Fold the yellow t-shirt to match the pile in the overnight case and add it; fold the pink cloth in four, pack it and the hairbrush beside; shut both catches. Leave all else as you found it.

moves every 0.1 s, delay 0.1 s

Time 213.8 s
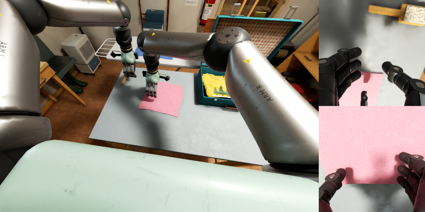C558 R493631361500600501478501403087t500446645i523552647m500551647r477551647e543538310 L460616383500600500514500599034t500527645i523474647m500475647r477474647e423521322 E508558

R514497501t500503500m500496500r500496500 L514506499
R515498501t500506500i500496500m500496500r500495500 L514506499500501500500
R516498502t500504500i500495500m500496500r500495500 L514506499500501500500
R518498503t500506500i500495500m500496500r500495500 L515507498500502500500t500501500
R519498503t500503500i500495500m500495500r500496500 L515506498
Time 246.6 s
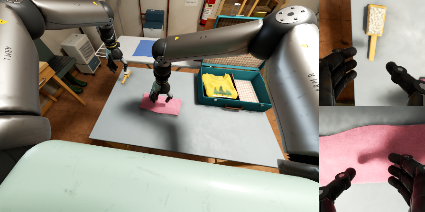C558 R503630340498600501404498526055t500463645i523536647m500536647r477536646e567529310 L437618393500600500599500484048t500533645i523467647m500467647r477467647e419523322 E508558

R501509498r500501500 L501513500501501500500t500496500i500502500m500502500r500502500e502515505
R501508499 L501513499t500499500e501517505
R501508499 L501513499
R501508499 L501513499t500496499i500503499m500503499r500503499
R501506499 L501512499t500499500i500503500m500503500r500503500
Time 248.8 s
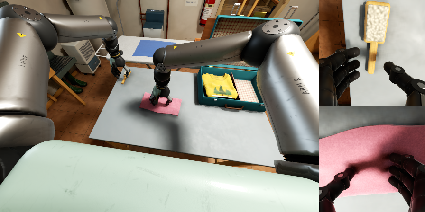C558 R504638340498600501404498527057t500461645i523537647m500536647r477536647e566535311 L437631394500600501598500483040t500530645i523472646m500472647r477472646e419532324 E508558

Rt500504500i500498500m500498500r500498500
Rt500508499i500496500m500496500r500496500
Rt500512498i500494499m500494499r500494499
Rt500512498i500493499m500494499r500493499
Rt500510498i500493499m500493499r500493499
Rt500508499i500493500m500494500r500493500
R502503498t500507499i500494500m500494500r500494500
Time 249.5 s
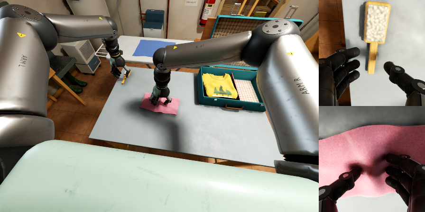C558 R503638340498600501404497527040t500473643i523530646m500530646r477530646e566535311 L437631394500600501598500483040t500530645i523472646m500472647r477472646e419532324 E508558

R502503498500500500500i500494500m500495500r500494500
Rt500504500m500496500
R502502498500500500500m500497500
R502503498t500500501
Rt500501501i500498500m500498500r500497500
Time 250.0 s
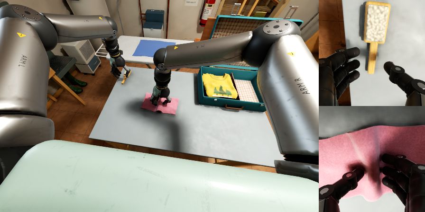C558 R503638340497600501404497527029t500478643i523525646m500525646r477524646e567535311 L437631394500600501598500483040t500530645i523472646m500472647r477472646e419532324 E508558

Rt500502500i500497500m500497500
Rt500503500r500497500
R502503498500500500500t500506499i500495500m500495500r500495500
Rt500506499
Rt500506499i500495500m500495500r500495500
Rt500506498i500495499m500496499r500495499
Rt500505499m500496499
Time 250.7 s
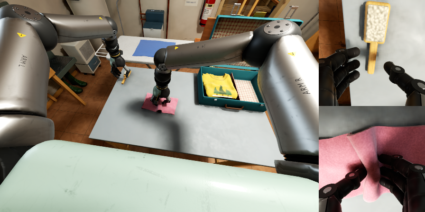C558 R503638340497600501404496527018t500483643i523519646m500519646r477519646e567535311 L437631394500600501598500483040t500530645i523472646m500472647r477472646e419532324 E508558

Rt500505499i500496499m500496499r500496499
Ri500497500m500497500
Ri500497500m500497500r500497500
R502503498500500501500i500497500m500496500r500497500
Rt500503499r500497500
Rt500504499
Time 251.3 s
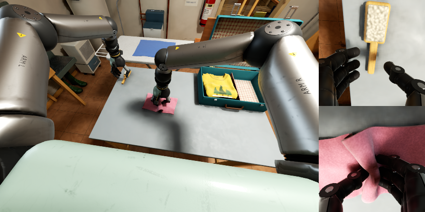C558 R504638340495600502404495527012t500487642i523515645m500517645r477515645e568535311 L437631394500600501598500483040t500530645i523472646m500472647r477472646e419532324 E508558

Ri500498500r500497500
Ri500498500
Rm500496499
Rt500504499i500497500
hold
hold
Rm500496500r500497500
Rt500505499
hold
R502502498i500497500m500495499r500497499
R502503498r500496499
Rt500505498m500494499
Rt500506498i500497499
hold
hold
Rr500497499
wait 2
R501499499
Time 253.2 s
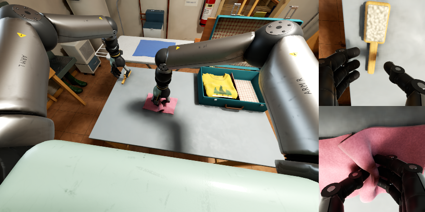C558 R503638340495600502404495527010t500488643i523512645m500515646r477512645e569535311 L437631394500600501598500483040t500530645i523472646m500472647r477472646e419532324 E508558

R502499498
R501498498
R501495498i500497499m500494498r500497499 L501499498
R501491498500500499500t500506498
R501490499
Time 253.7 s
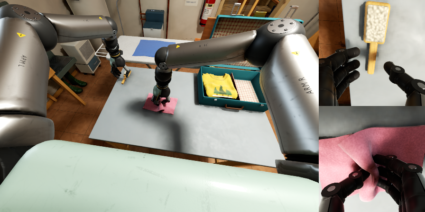C558 R504636340496600501404496527009t500488643i523511645m500515646r477511645e569535311 L437631394500600501598500483040t500530645i523472646m500472647r477472646e419532324 E508558

R501489499499500499500
R501489499
R500489499500500499500
R500489498
R500489498r500497500
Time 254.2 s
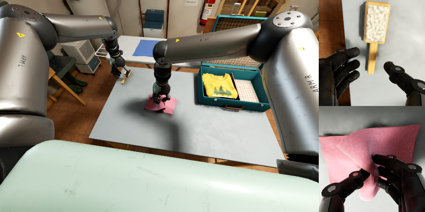C558 R504631340498600501404498527009t500488643i523511645m500515646r477511645e568531310 L437631394500600501598500483040t500530645i523472646m500472647r477472646e419532324 E508558

R501489499500500499500
R501490499t500507498
R501490499499500499500m500494498
R501490499i500497500r500498499
R501489499t500507497m500493498
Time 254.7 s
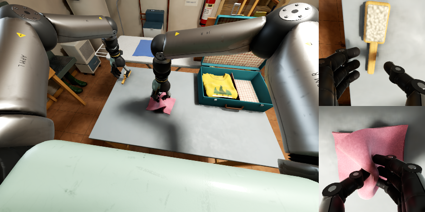C558 R504625340499600500404499527009t500488644i523511645m500515646r477510646e567528309 L437631394500600501598500483040t500530645i523472646m500472647r477472646e419532324 E508558

R501490499500500499500r500497499
R501492498i500497499
R500494498t500508497e496492498
R501495499m500492498e496492498
Re497495499
